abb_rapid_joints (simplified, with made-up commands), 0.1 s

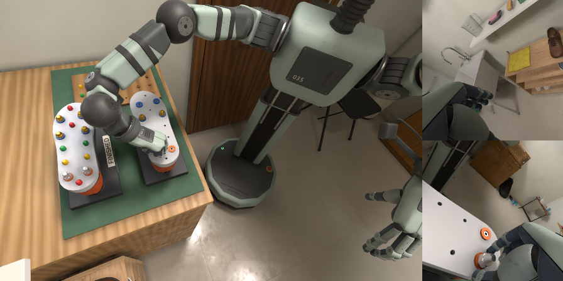R joints 113 35 6 50 -61 -84 -79, 513 -341 190, 1 0 -100, -37 93 -1, 15, tips 13 20 105, 13 59 105, 5 36 62, -8 34 55. L joints 150 21 49 97 56 -18 -17, 546 134 379, 0 0 -100, -100 0 0, 81, tips 13 10 103, 18 -89 104, 3 -89 105, -11 -90 102. Torso joints 811. Base. Camera 750 -158 737, -53 -8 -84, -38 91 15
T_ROB_R: MoveAbsJ [113.0,35.4,5.9,50.4,-60.8,-84.2,-79.1], v10, fine, tool0;
T_ROB_R: g_MoveTo 15.0;
T_ROB_R: Set_thumb [12.5,19.9,104.8];
T_ROB_R: Set_index [12.8,58.7,105.2];
T_ROB_R: Set_middle [5.4,36.4,62.5];
T_ROB_R: Set_ring [-8.1,33.9,55.3];
T_ROB_L: MoveAbsJ [150.1,21.2,48.9,97.0,55.6,-17.5,-16.7], v10, fine, tool0;
T_ROB_L: g_MoveTo 80.6;
T_ROB_L: Set_thumb [12.6,10.3,103.3];
T_ROB_L: Set_index [17.8,-89.0,104.3];
T_ROB_L: Set_middle [3.3,-89.5,105.3];
T_ROB_L: Set_ring [-10.6,-90.1,102.1];
Set_torso [810.6];
Set_base [0.0,0.0,0.0];

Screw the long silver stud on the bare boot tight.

T_ROB_R: MoveAbsJ [106.6,32.4,17.7,42.0,-51.7,-104.5,-100.9], v500, fine, tool0;
T_ROB_R: g_MoveTo 12.7;
T_ROB_R: Set_thumb [12.5,22.9,104.8];
T_ROB_R: Set_index [12.8,56.7,105.2];
T_ROB_R: Set_middle [5.2,37.0,62.6];
T_ROB_R: Set_ring [-8.2,33.9,55.0];
T_ROB_L: MoveAbsJ [150.1,21.4,48.9,97.1,55.6,-17.5,-16.7], v10, fine, tool0;
